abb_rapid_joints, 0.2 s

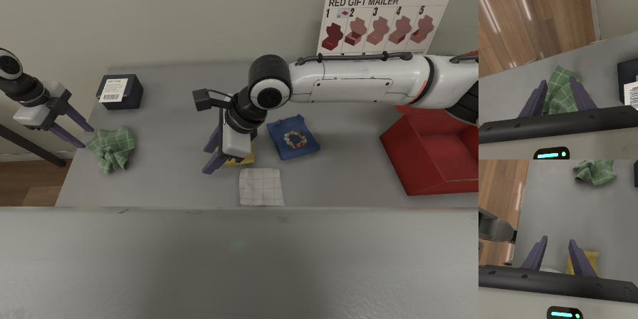R joints 79 23 -93 110 82 -59 -5, 364 78 136, -3 47 -88, 100 3 -2, 50. L joints 68 63 -81 68 84 -76 -89, 490 502 53, 0 0 -100, 100 -7 0, 52. Torso joints 396. Base. Head 0 62. Camera 134 0 566, 47 0 -88, 0 -100 0
T_ROB_R: MoveAbsJ [79.4,22.7,-92.9,109.5,81.9,-58.7,-5.0], vmax, fine, tool0;
T_ROB_R: g_MoveTo 50.4;
T_ROB_L: MoveAbsJ [68.0,63.0,-81.2,68.4,84.5,-76.3,-88.7], vmax, fine, tool0;
T_ROB_L: g_MoveTo 52.4;
Set_torso [396.0];
Set_base [0.0,0.0,0.0];
Set_head [0.1,62.0];

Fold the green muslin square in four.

T_ROB_L: MoveAbsJ [67.4,63.2,-80.6,69.0,84.2,-76.2,-78.9], vmax, fine, tool0;
Set_base [-0.1,0.0,0.0];
Set_head [0.0,61.9];
